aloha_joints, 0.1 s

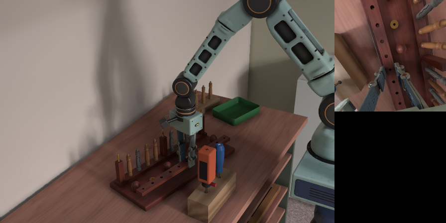R joints -5 35 5 112 -5 33 -63, 479 69 73, 0 0 -100, 97 -24 0, 28. Torso joints 429. Base. Camera -139 1143 938, 47 -74 -48, -85 -52 -4
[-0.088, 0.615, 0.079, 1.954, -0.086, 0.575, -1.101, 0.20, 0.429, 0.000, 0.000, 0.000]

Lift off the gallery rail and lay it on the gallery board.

[-0.091, 0.652, 0.077, 1.960, -0.091, 0.535, -1.096, 0.12, 0.429, 0.000, 0.000, 0.000]
